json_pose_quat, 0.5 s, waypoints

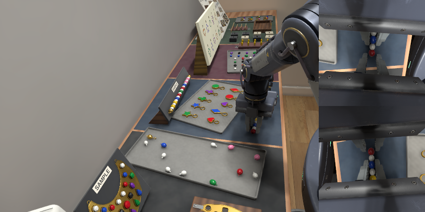R 351 -48 856, -3 57 -82, 100 4 0, 15. L 349 -4 869, 0 -2 -100, -100 -2 0, 22. Base. Camera 205 719 1440, 49 -69 -53, -85 -50 -14
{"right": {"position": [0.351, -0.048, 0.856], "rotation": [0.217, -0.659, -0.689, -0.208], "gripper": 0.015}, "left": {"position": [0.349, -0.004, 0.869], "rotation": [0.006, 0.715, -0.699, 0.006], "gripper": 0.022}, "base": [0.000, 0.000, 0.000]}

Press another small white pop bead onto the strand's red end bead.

{"right": {"position": [0.350, -0.048, 0.856], "gripper": 0.000}, "left": {"position": [0.379, 0.032, 0.889], "rotation": [0.009, 0.838, -0.545, 0.006]}}
